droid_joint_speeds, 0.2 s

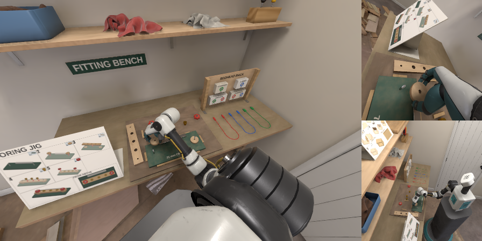R joints 10 13 116 33 -92 -25, 449 -215 113, 0 0 -100, 79 61 0, 46, tips 15 14 125, 24 75 125, 6 75 125, -10 43 55, -22 42 51. Torso joints 446. Base. Head -42 46. Camera 50 -58 699, 51 -47 -72, -68 -74 0

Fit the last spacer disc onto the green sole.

[-0.11, -0.30, 0.11, -0.08, -0.17, -0.39, 0.67, 0.000, 0.000, 0.000, 0.000, 0.000, 0.000, 0.000, 0.000, 0.000, 0.000, 0.000, 0.000, 0.000, 0.000, 0.000, 0.000, 0.000, 0.000, 0.00, 0.00, 0.00]
